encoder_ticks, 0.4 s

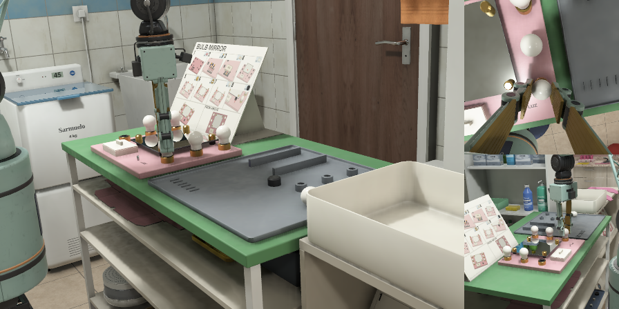R joints 34 20 139 0 21 166, 427 -266 77, 0 0 -100, -35 -94 0, 37. Torso joints 51. Base. Camera -170 -1557 430, 50 82 -27, 84 -54 -7
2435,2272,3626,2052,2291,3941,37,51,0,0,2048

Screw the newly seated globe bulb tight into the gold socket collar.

2434,2272,3626,2052,2292,3942,52,51,0,0,2048
